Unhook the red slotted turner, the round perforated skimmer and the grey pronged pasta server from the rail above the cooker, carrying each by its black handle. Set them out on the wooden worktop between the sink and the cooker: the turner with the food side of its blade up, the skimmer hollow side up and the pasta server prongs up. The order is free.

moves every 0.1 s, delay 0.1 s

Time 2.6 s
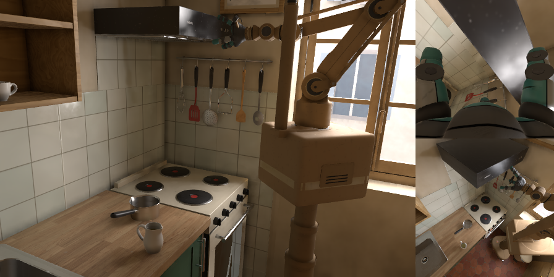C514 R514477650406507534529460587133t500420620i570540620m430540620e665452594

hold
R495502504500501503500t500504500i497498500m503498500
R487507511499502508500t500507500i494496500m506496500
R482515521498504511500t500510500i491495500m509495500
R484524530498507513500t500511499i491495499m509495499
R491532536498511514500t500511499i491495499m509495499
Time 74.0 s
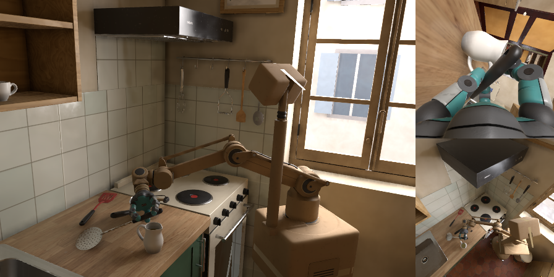C514 R445656546528541413481414453034t500489620i535520620m472516620e534606603

hold
hold
R501499500501500499500m502499499
Rt500502498i509505500m492504500
Rt500491503
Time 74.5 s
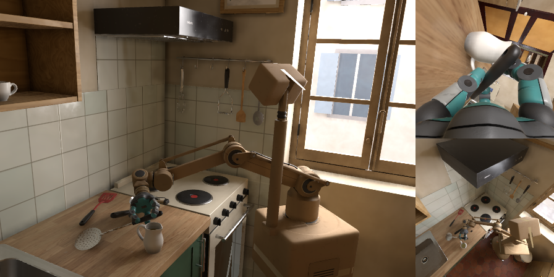C514 R445658546527541413481414453036t500490620i534520620m470517620e534606603

Ri509505500m492505500
Rt500491502i509505499m491505500
Rt500491501i505503500m490506500
Rt500491500i502501500m493504500
Rt500491500m497502500
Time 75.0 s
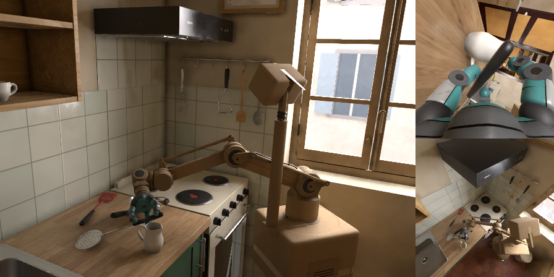C514 R445658546528542413481414452059t500480622i545526620m459524620e534606603

Rt500491499
Rt500491498
Rt500491497
Rt500491497
Rt500491496
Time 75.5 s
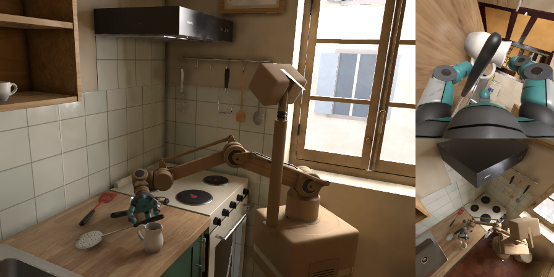C514 R445658546528542413481414452071t500466621i545526620m456525620e534606603

Rt500492495
Rt500491495
Rt500487498
Rt500487502
Rt500495505
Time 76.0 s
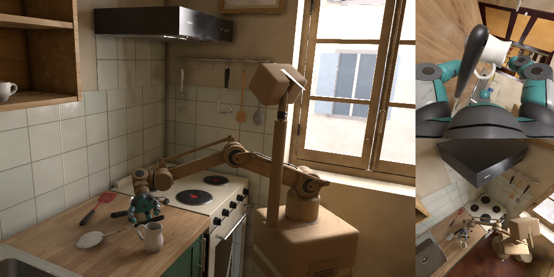C514 R445658546528542413481414452080t500452615i545526620m456525620e534606603

Rt500490503
Rt500496504
Rt500495503
Rt500498503
Rt500497503
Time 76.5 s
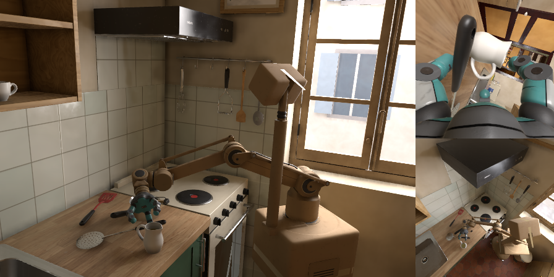C514 R445658546528542413481414452088t500439621i545526620m456525620e534606603

Rt500495502
Rt500490500
Rt500484496
Rt500478491
Rt500486494
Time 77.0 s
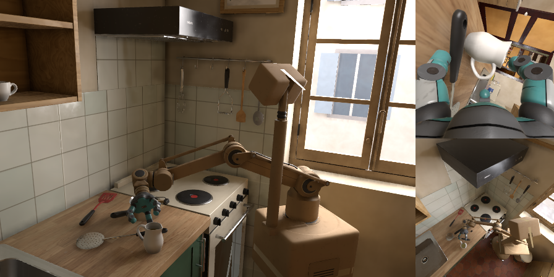C514 R445658546528542413481414452096t500428622i545526620m456525620e534606603

Rt500496498m499500500
Rt500503502
Rt500506503
R502494503500501500500t500507501i497498499m503498499
R504482509499503499500t500509500i496497499m504497499
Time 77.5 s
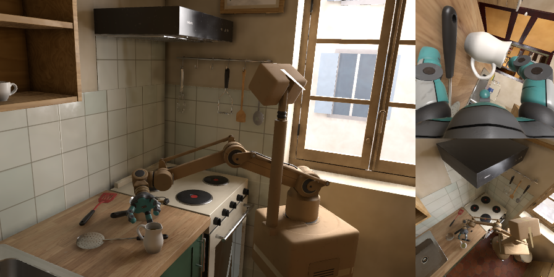C514 R445658546528542413481414452102t500418619i545526620m456526620e534606603

R506470519498507499500t500509500
R506464531496512498500t500510500i496498500m503498500
R505464540495516497500t500511500
R503468545495518497500t500512500
R502471545494518497500t500511500
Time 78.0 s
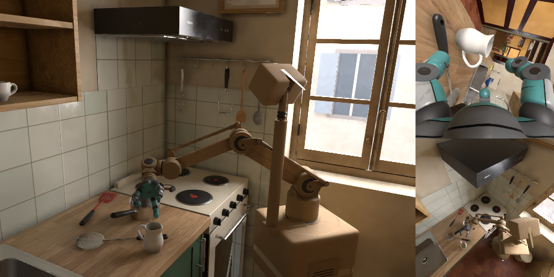C514 R448644557514537408471413461086t500433620i541523619m460523620e542590609

R502474544494518497500t500511500
R503475544494518496500t500511500
R504476544494518496500t500512500
R505477543493518497500t500501499i497498499m503498499
R506478542493518497500t500505499i490494497m510494497
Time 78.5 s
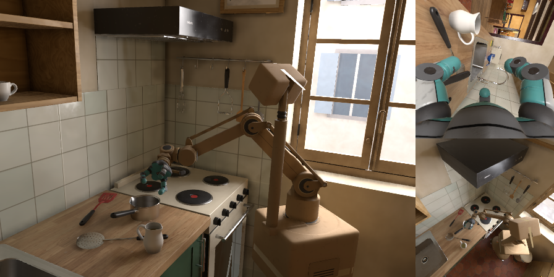C514 R450631580485527405456412482074t500449620i540523619m460523620e555574619

R507478542493518497500t500502500i500500501m500500499
R508478542493518497500i498499500m502499500
R510479541492518497500t500503500i505503501m495503501
R511479540492518497500t500502500
R512479540492518497500
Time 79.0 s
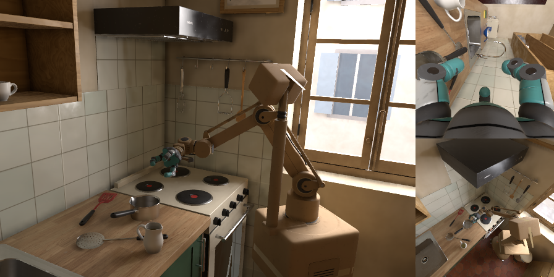C514 R454620602456517412450414508066t500453620i536521619m464521619e569563625

R514478539492518497500
R516478537492518497500
R517478536492518498500
R518478534492517498500
R519478533491517498500
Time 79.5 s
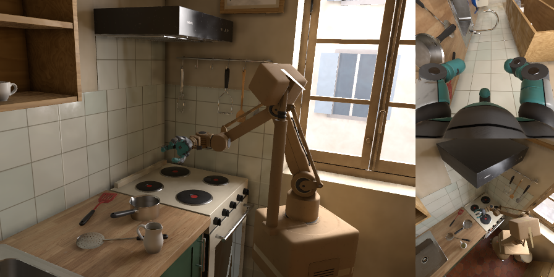C514 R462608622431508428453420536070t500455619i539523619m461523619e585555625

R521477531491518498500
R522476529492518498500
R524476527492518498500
R525476526492518498500
R526476524492518498500
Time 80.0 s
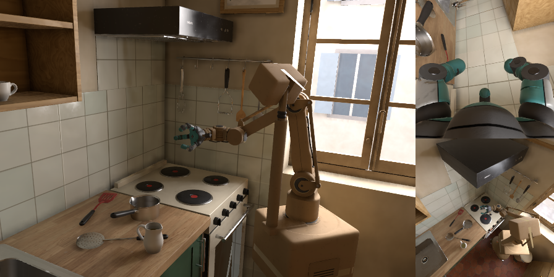C514 R473597638412502452465428561070t500455619i539523619m461523619e604549619

R526475523492518499500
R527475521492518499500
R528475521492518499500
R530474520492519499500
R530474519492519500500
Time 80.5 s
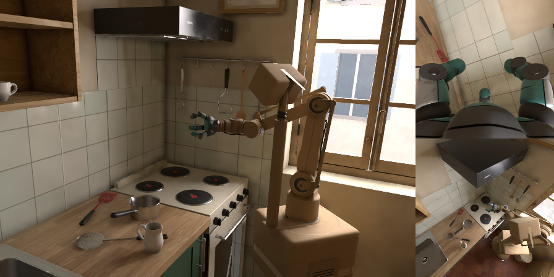C514 R485585648402500478483438577070t500455619i539523619m461523619e626548607

R531474519492518500500
R532475519492518500500
R533475519492518501500
R534475518492519501500
R535475518492519502500
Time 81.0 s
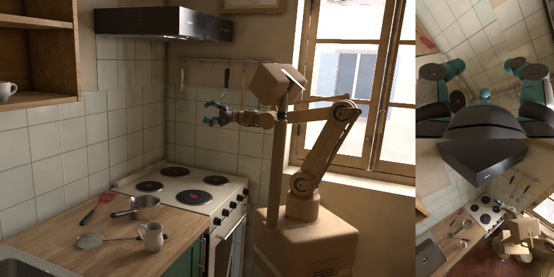C514 R504571659401500514512451587070t500455619i539523619m461523619e647554593

R536475518492518502500
R537476519492518503500
R537476519493518504500
R539477518493518504500
R541477517493519504500
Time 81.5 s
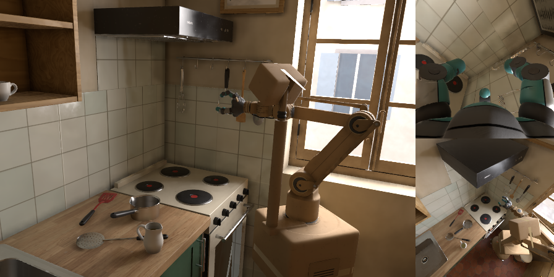C514 R523559669410500544541465584070t500455619i539523619m461523619e660563582

R542476517493519505500
R543477517493518505500
R544477516494518505500
R545477515495518506500
R546477516495519507500
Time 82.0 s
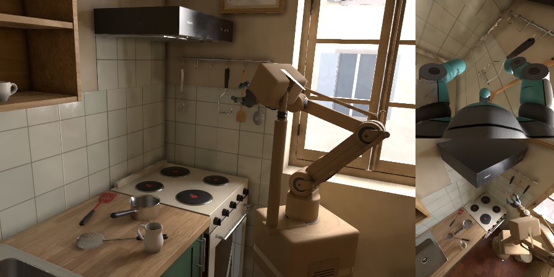C514 R545548677428501570568479570070t500455619i539523619m461523619e667571573

R547477516495519507500
R547477517495518507500
R548478519496518507500
R544481522497516506500
R534486525498511505500
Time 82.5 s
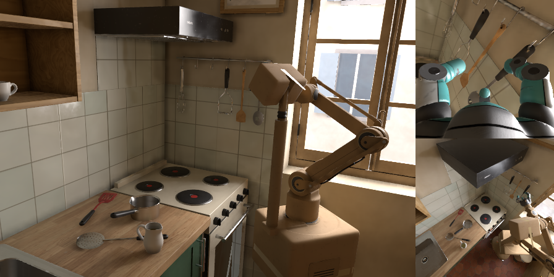C514 R568538683451500587587493549070t500455619i539523619m461523619e663575563

R522491522499507503500
R510496513
hold
hold
hold
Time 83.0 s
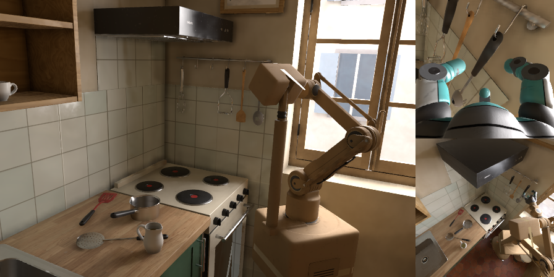C514 R581533692464500593593500536070t500455619i539523619m461523619e651573557

hold
hold
R499499501
hold
hold
hold
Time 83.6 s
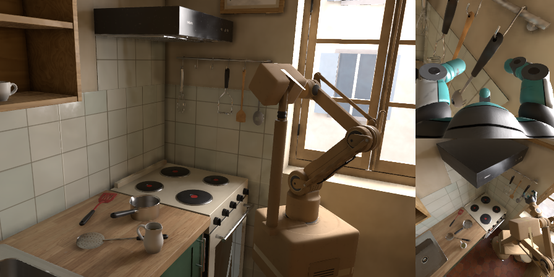C514 R580533692464500593593500536070t500455619i539523619m461523619e651573557

R498501507
R495502515
R491502523
R490502525
R491502524
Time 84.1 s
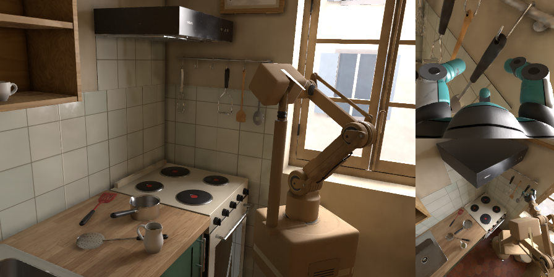C514 R578533699464500593593500536070t500455619i539523619m461523619e648569560

R493501519
R496500510
R499500503
hold
hold
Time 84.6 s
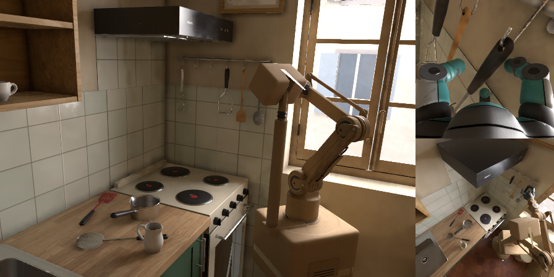C514 R576534706464500593593500536070t500455619i539523619m461523619e644565564

hold
R499499501
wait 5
Rt500509500i493496501m507496501
Rt500509503i494496501m506496501
Rt500509504i493496501m507496501
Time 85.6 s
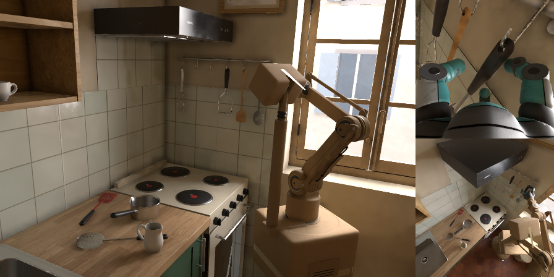C514 R575534706464500593593500536068t500456620i539522619m461522619e643564564

Rt500509503i492496500m507496500
Rt500512500
Rt500516497
Rt500513496
hold
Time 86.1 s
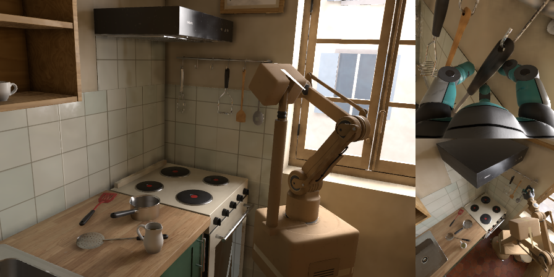C514 R575534706464500593593500536046t500470623i530517620m469518620e643564564

Rt500506498
Rt500507498i498499499
Rt500509497i498499498m502499499
Rt500509496i497498497
Rt500510497i496498497m503498498
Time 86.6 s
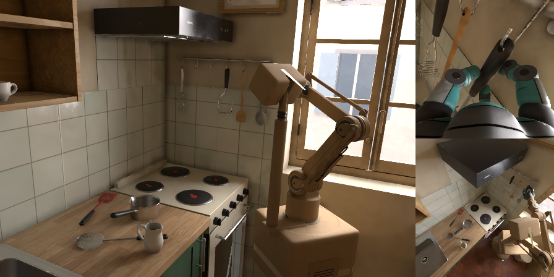C514 R575534706464500593593500536038t500480620i530517620m470517620e643564564

Rt500509498
Rt500509498i495497499m504498499
Rt500509497
Ri495497501
Rt500511494m503498500
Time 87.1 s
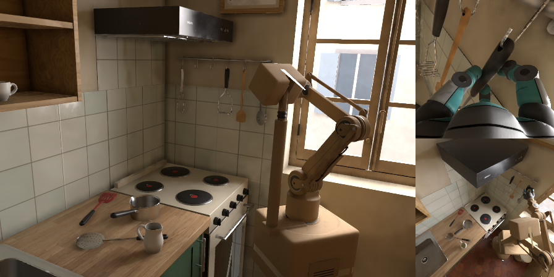C514 R575534706464500593593500536034t500483622i528516619m472516619e643564564

Rt500513493i497498501m502499500
hold
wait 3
Ri504502499m499500499
R501500500i506503499
hold
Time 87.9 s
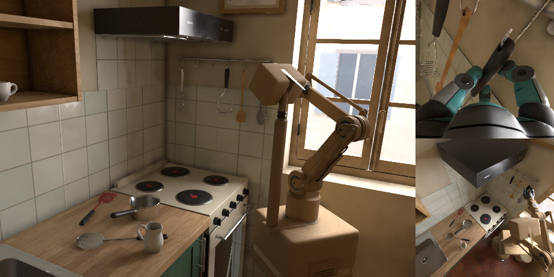C514 R575534706464500593593500536033t500484622i528516621m471517620e643564564

Ri506503499
R502500500i502501498
Ri498499499m502499500
R502500500500500501500
R501500500500497501500
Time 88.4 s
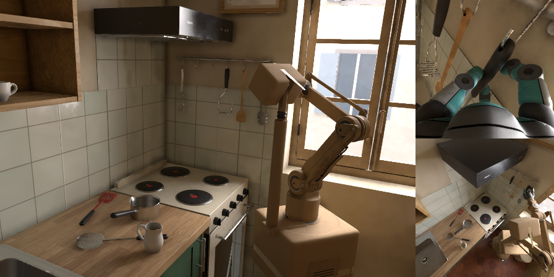C514 R575534706464500593593499536037t500485622i532519619m470517619e643565564

R501500500499494502500
R499499498497493505500
R497498496496492508500i495497501
R495498495495494510500i494497501m503498500
R494498494494496512500m504498499
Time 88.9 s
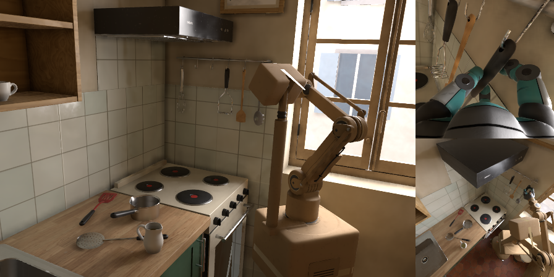C514 R574533705454500589588508546036t500486621i531518620m470517620e640565562

R493498494492497513500i493496499m505497499
R494497495492498513500i491495497m506497498
R494496495492498513500i491495495m507496497
R493496494492498514500
R493496494491499514500
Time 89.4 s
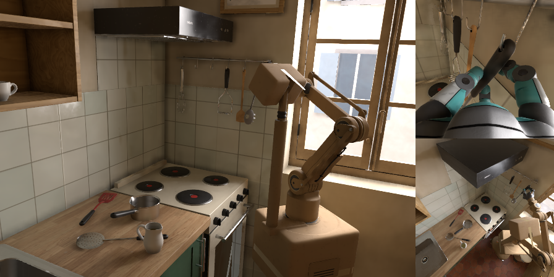C514 R571532702450500587582534547033t500486621i528516621m471517620e641565563

R493496494491499515500
R493494494491499515500
R494493494490499516500
R494493494490499516500
R495493494490499515500
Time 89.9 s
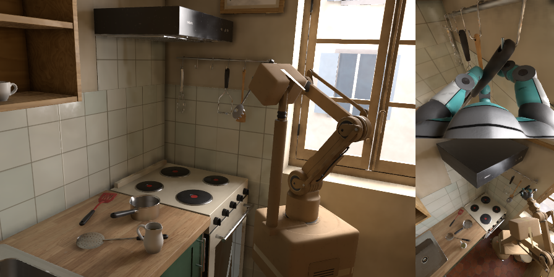C514 R567530700449500586569559541032t500486622i527516619m471517620e645565565

R496492495490499515500
R496491496490499516500
R496490496490500516500
R496490496490500516500
R497490497491500516500
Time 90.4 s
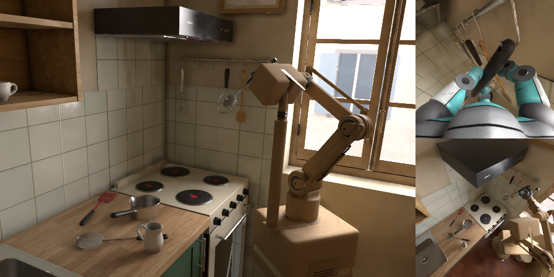C514 R564525697447501585546584528032t500486622i527516619m471516620e647564567

R497490497491500516500
R498489498491500516500
R498487498491500515500
R498485498492500513500
R500485499494500509500i503502501m499500500
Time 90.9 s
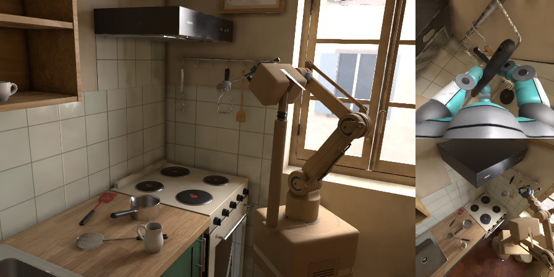C514 R562520696447500585523596515031t500486622i527516619m471516620e648563570

R500486500497500505500i505503501
R500489500i506503501
R501493500i505503501
R500497500i502501500m501499500
Ri498499500m503499500
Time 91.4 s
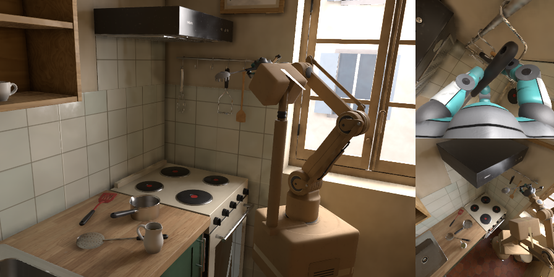C514 R562514695447500585515598510035t500487621i532519620m470517620e647561573

hold
R498500499
R489502491501499498500
R477506484502498496500
R464514484504496492500
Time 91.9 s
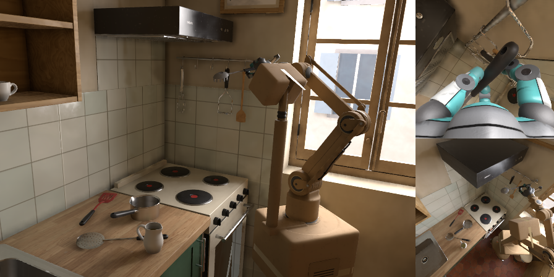C514 R560515694447500585516598510035t500487621i532519621m470517620e648561574

R455522489505495489500
R450528496507494487500
R450530500508494486500
R451531503508493486500
R452531505508493486500
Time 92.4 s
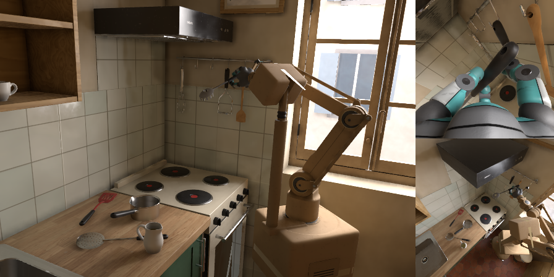C514 R538526690441502580533592522035t500487621i532519621m470517620e653558586

R452532507509493486500
R452532508509493486500
R452531508509492486500
R453531509510492487500
R453531509511493488500
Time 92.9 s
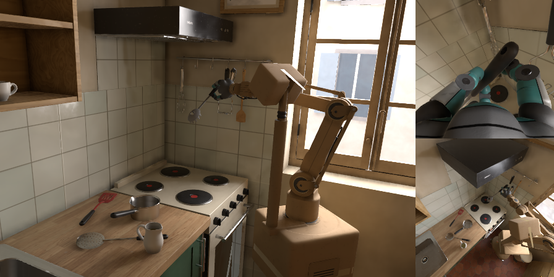C514 R511544695432507573552574542035t500487621i532519621m470517620e641551597

R452531509511493488500
R452531509511493488500
R453530510512493488500
R452531509512493488500
R452531507512493488500
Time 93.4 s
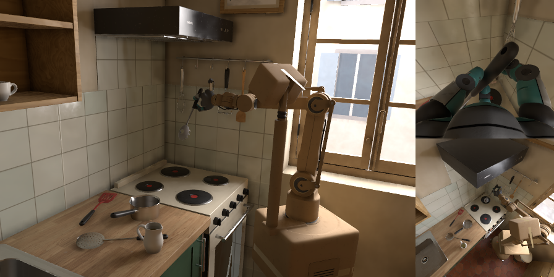C514 R486560700425508566560551562035t500487621i532519621m470517620e623547609

R451531504513493489500
R452530502514493489500
R452530498514493488500
R452529494513493488500
R452528487513492489500
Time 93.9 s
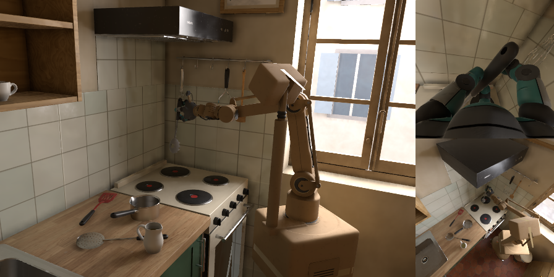C514 R461577702420510559560521577035t500487621i532519621m470517620e601549620

R454528483514492489500
R455527477514492489500
R457526473513492489500
R459524469512492489500
R461523466512492489500
